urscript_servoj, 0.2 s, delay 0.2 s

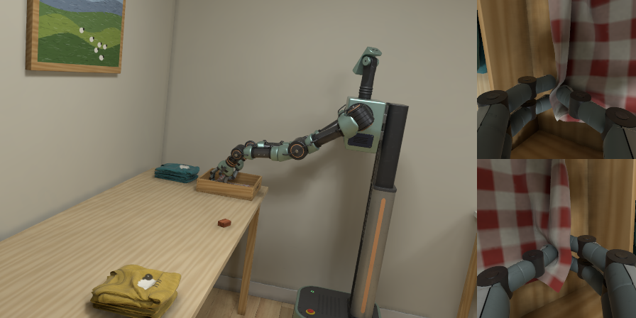R joints 42 -12 43 2 -51 1, 738 -64 42, 53 23 -81, 84 0 55, 1, tips 0 -8 143, 12 10 145, -12 10 145. L joints 48 -11 33 4 -48 -6, 753 64 44, 53 -24 -82, -82 11 -56, 0, tips 0 8 143, 12 -9 145, -12 -9 145. Torso joints 752. Base. Camera 212 2328 646, 18 -96 -19, -97 -21 12
servoj([0.7333, -0.2090, 0.7501, 0.0365, -0.8979, 0.0109]) # right
rq_move(253) # right
set_thumb([0.000, -0.008, 0.143]) # right
set_index([0.012, 0.010, 0.145]) # right
set_middle([-0.012, 0.010, 0.145]) # right
servoj([0.8346, -0.1981, 0.5801, 0.0621, -0.8292, -0.1104]) # left
rq_move(254) # left
set_thumb([0.000, 0.008, 0.143]) # left
set_index([0.012, -0.009, 0.145]) # left
set_middle([-0.012, -0.009, 0.145]) # left
set_torso([0.752])
set_base([0.000, 0.000, 0.0000])

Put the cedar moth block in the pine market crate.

servoj([0.7664, -0.2069, 0.7097, 0.0365, -0.8834, 0.0134]) # right
rq_move(216) # right
set_thumb([0.000, -0.019, 0.145]) # right
set_index([0.012, 0.018, 0.146]) # right
set_middle([-0.012, 0.018, 0.146]) # right
servoj([0.8623, -0.1992, 0.5418, 0.0533, -0.8080, -0.1059]) # left
rq_move(217) # left
set_thumb([0.000, 0.019, 0.145]) # left
set_index([0.012, -0.018, 0.147]) # left
set_middle([-0.012, -0.017, 0.146]) # left
